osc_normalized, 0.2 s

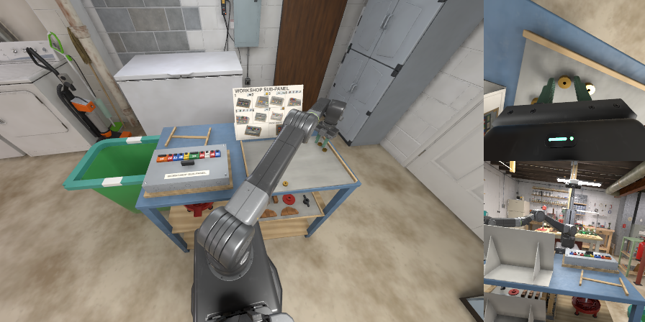R 541 -609 25, 0 0 -100, -90 -43 0, 38. Camera -90 -18 667, 66 -12 -74, -18 -98 0

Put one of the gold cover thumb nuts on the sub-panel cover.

[0.002, 0.001, 0.003, 0.000, 0.000, 0.000, 1.00]
